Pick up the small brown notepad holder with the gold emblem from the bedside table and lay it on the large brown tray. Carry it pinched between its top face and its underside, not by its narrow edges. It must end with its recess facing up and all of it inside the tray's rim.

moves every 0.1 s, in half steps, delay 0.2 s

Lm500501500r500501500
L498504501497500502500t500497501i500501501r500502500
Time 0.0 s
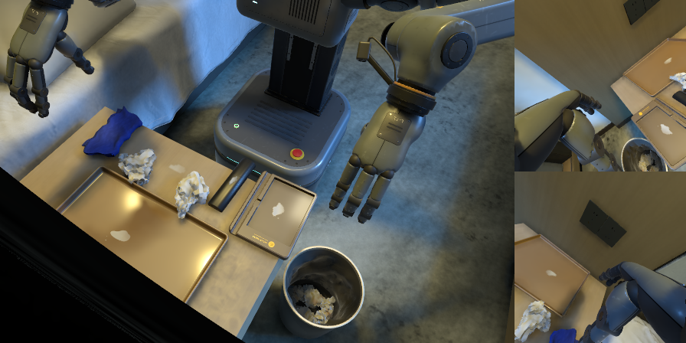C557 R424618367500600500450500413096t517487622i529606624m506607625r482607621e418621461 L550620324500600500550501587096t517513622i529394623m506393625r482393621e641575392

L498510504489502506500t500492502i500505501m500503500r500504500
L495516506483504511500t500499500i500501500m500501500
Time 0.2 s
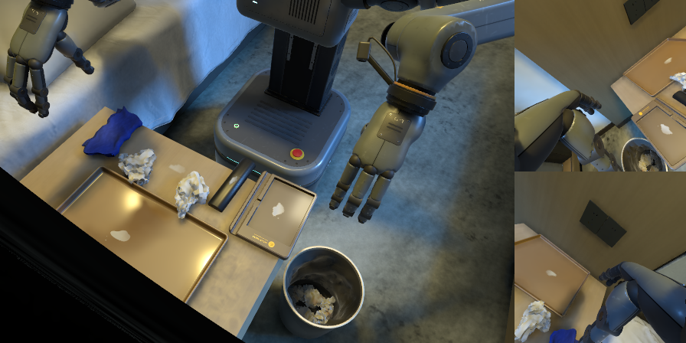C557 R424618367500600500450500413096t517487622i529606624m506607625r482607621e418621461 L549620324499600499550502587096t517512622i529394624m506394625r482394621e641576392

L493518508478504514500t500489502i499507502m500507500r500505500
L492522509474504515500t500499500i500503500m500503500r500502500
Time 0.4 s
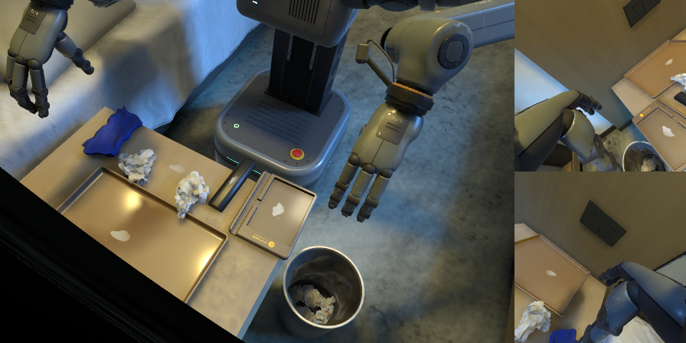C557 R424618367500600500450500413096t517487622i529606624m506607625r482607621e418621461 L549623325494599490551511585096t517508623i529397624m506395625r482397621e643578394

L493524510471504517500t500496501i500503501m500501500r500505500
L491526512470504520500t500490501i500506500m500501500e524530535
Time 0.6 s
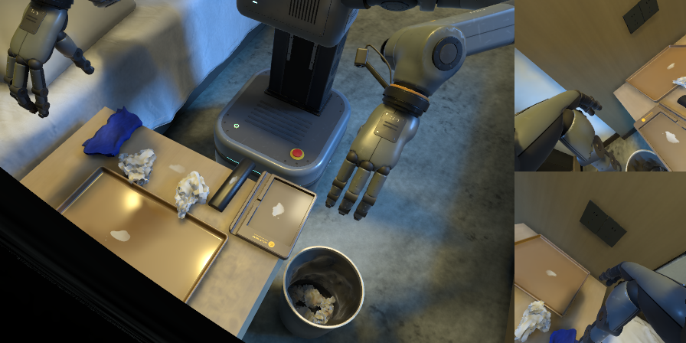C557 R424618367500600500450500413096t517487622i529606624m506607625r482607621e418621461 L548625325489597480551523583088t517504624i528401625m506399625r483399621e646582397

L490526513470504520500t500499500i500501500m500501500r500504500e517524529
L490528513470506520500t500493501i500504501m500504500r500504500e514534525
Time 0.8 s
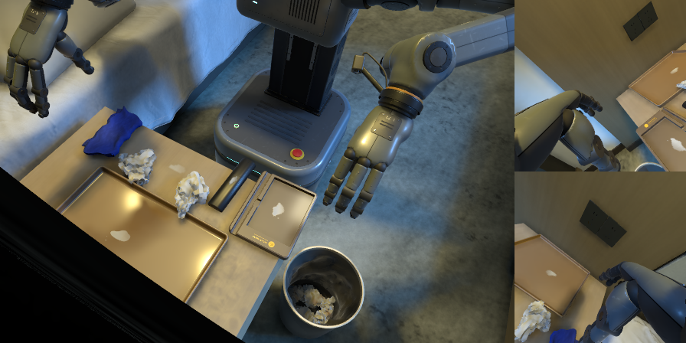C557 R424618367500600500450500413096t517487622i529606624m506607625r482607621e418621461 L547628326481593470550536579082t517499625i528404625m506399625r483402621e648586400

L490528510470506520500t500503499i500500499
L490528510470504520500t500500499i500503499m500505500r500504500
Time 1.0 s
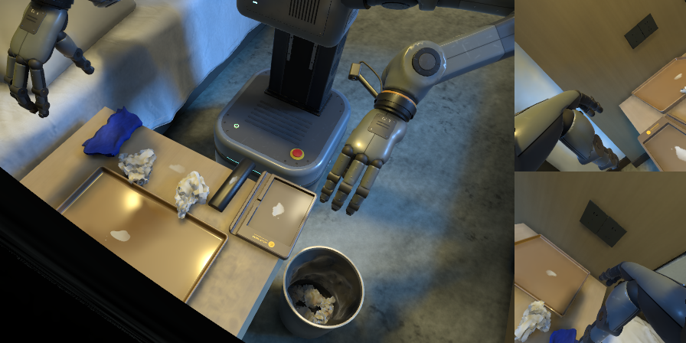C557 R423618367500600500450500413096t517487622i529606624m506607625r482607621e418621461 L545631327474588460548548574080t517499625i528404626m506401625r483404621e650589403

L490528513470504520500t500501499m500505500r500504500
L489526516470506520500t500498499i500504500m500505500r500505500e501622544
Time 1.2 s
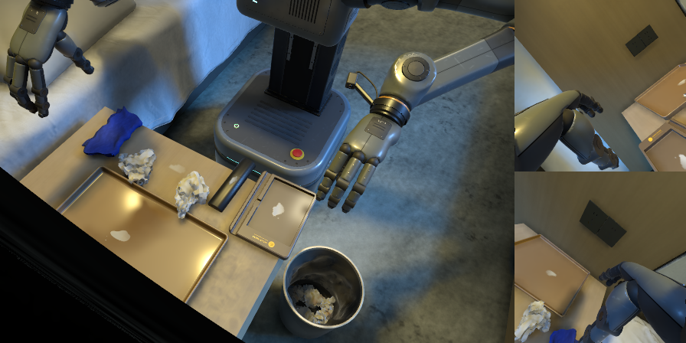C557 R424618367500600500450500413096t517487622i529606624m506607625r482607621e418621461 L544634328467581451545559567079t517500624i528406625m506403625r483407621e651596405

L491526517470506520500t500496500i500505500m500505500e490640566
L492524519470504520500t500496500i499506500m500505500r500504500e473644583
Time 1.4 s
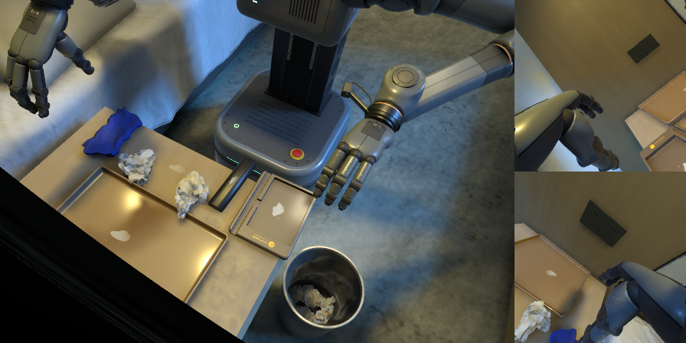C557 R424618367500600500450500413096t517487622i529606624m506607625r482607621e418621461 L542636329460572444541569559075t517498624i528408625m506406625r484410621e652609410

L493518523472504519500t500496500m500505500e454638598
L495522524478502514500t500497500m500501500r500504500e442618602
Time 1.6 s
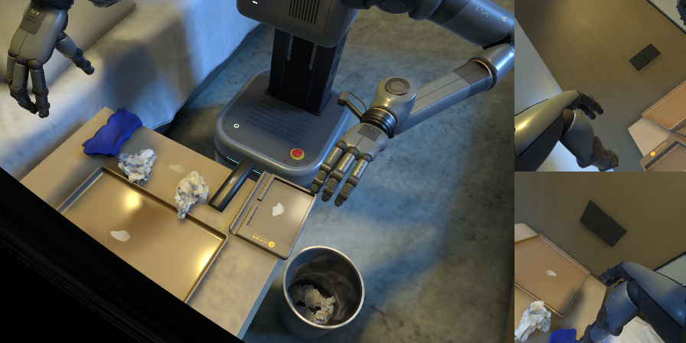C557 R424618367500600500450500413096t517487622i529606624m506607625r482607621e418621461 L541638331456565438537576553070t517496624i527411625m506409625r484411621e649625418

L499528518483500511500t500499500i500503500m500502500r500502500e483532543
L499524521481502512500t500497500r500503500e531446471
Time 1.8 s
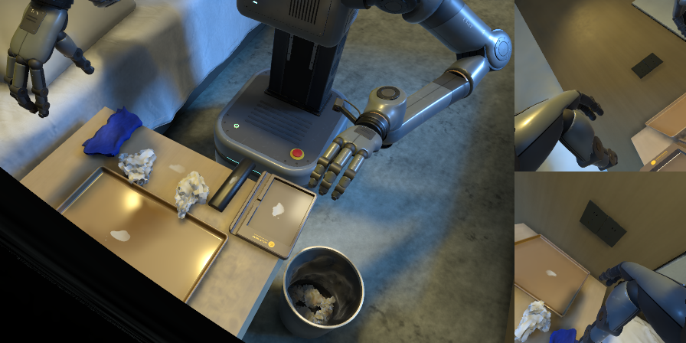C557 R424618367500600500450500413096t517487622i529606624m506607625r482607621e418621461 L540641334451555433532583545066t517494624i527413624m506411625r484414621e643638429

L497518525481506515500t500486500i499508500m500505500r500504500e538434454
L497520532479506519500t500497500i500503500m500503500
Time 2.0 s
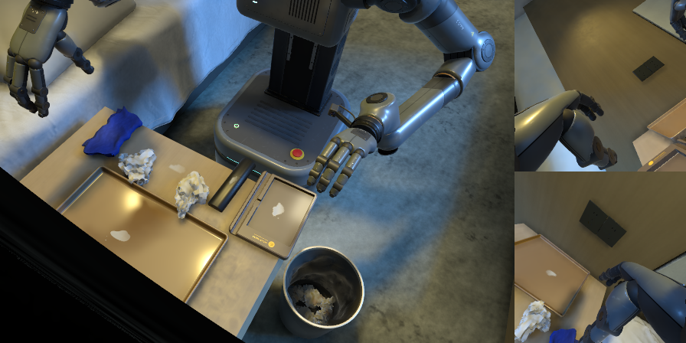C557 R424618367500600500450500413096t517487622i529606624m506607625r482607621e418621461 L540643336448548429529588538063t517493624i527415624m506412625r484415621e646633427

L497526540475504519500t500496500i500503500m500505500r500504500
L497532545475504519500i500502500m500505500r500503500
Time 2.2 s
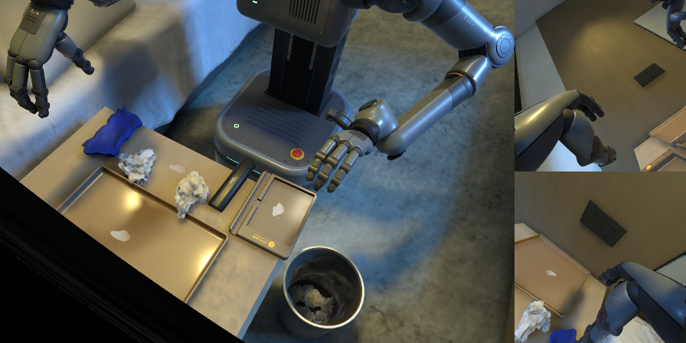C557 R423618367500600500450500413096t517487622i529606624m506607625r482607621e418621461 L539644339445541427524591533053t517486624i527419625m506415625r484417621e647629424

L498536547475502519500t500497500i500504500m500505500r500504500
L502542556476502518500t500496500i500504500m500505500r500504500
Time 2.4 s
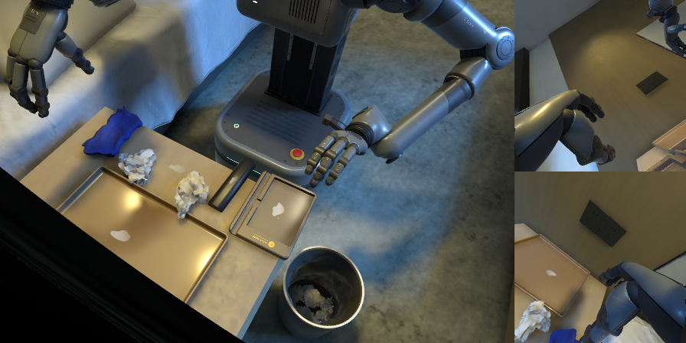C557 R424618367500600500450500413096t517487622i529606624m506607625r482607621e418621461 L539647344442529424518596523053t517487624i527419625m506417625r484419621e647630423

L506550568476502518500t500498500i500502500m500501500r500505500
L507554565479500516500t500489498i500506499m500503499e482532509
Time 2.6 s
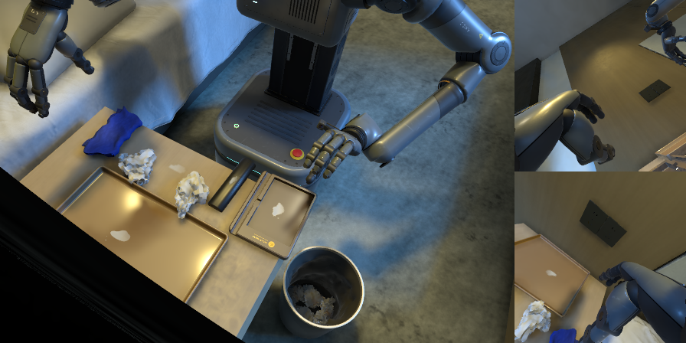C557 R424618367500600500450500413096t517487622i529606624m506607625r482607621e418621461 L539651349440518422511598514048t517485624i526422625m506420625r485421621e645634424

L506556554484500512500t500498500i500503500m500504500r500503500e480530497
L503562533492500509500t500498500i500503500m500505500r500502500e478528481
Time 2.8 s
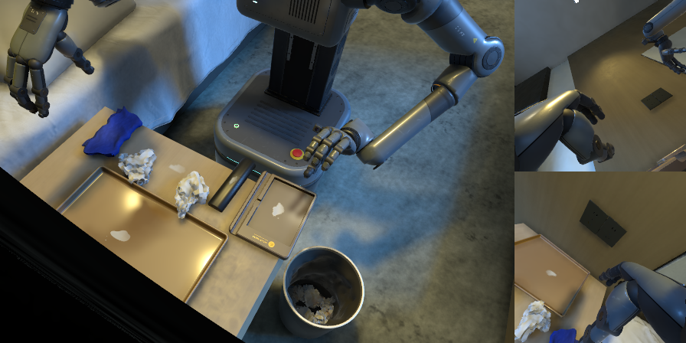C557 R424618367500600500450500413096t517487622i529606624m506607625r482607621e418621461 L540657357439508421505600506044t517483623i526424624m506421624r485424621e643637425

L498566514495500506500t500501501m500504501r500502500e473532475
L497564502t500494499i500503500m500501500e473530475
